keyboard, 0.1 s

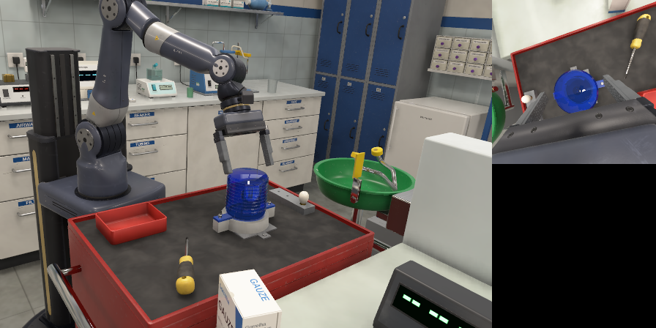R 29 316 914, 28 89 -36, -79 0 -61, 110. Camera 1358, 2 33 95, 100 -7 0

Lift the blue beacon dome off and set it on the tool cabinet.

> f2
